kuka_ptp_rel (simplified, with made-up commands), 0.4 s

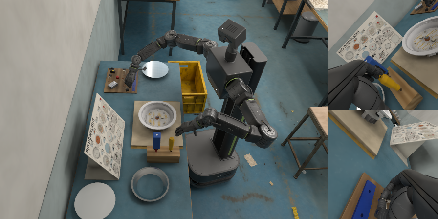R joints 79 55 -103 69 130 -38 -75, 599 -323 12, 18 -3 -98, 47 88 6, 0, tips 15 32 90, 16 45 91, 5 37 56, -8 35 50, -18 34 45. L joints 128 94 -114 126 91 -66 9, 418 331 225, 0 0 -100, -91 42 0, 81, tips 13 10 103, 18 -89 104, 3 -90 105, -11 -90 102, -24 -88 86. Torso joints 690. Base. Camera 847 1166 1410, -22 -64 -74, -96 28 5

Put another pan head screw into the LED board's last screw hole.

R: PTP_REL {A1 13.74, A2 3.46, A3 -21.28, A4 13.36, A5 -30.82, A6 20.60, A7 37.70}
